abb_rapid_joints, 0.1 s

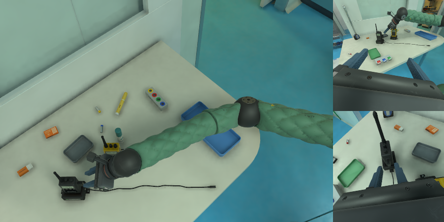R joints 76 0 -69 69 -137 63 36, 980 306 132, 62 38 -68, 53 -85 0, 33. L joints -9 53 43 112 113 -69 124, 602 628 231, 70 -67 -24, -71 -65 -27, 110. Torso joints 597. Camera 551 481 1186, 27 -45 -85, -86 -51 -1
T_ROB_R: MoveAbsJ [76.1,-0.4,-69.5,68.8,-137.2,63.4,35.6], vmax, fine, tool0;
T_ROB_R: g_MoveTo 32.8;
T_ROB_L: MoveAbsJ [-9.2,53.5,43.2,112.3,112.6,-69.2,123.9], vmax, fine, tool0;
T_ROB_L: g_MoveTo 110.0;
Set_torso [596.8];

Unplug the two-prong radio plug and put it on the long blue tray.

T_ROB_R: MoveAbsJ [75.5,-1.6,-70.0,66.1,-137.9,61.8,35.4], vmax, fine, tool0;
T_ROB_R: g_MoveTo 28.8;
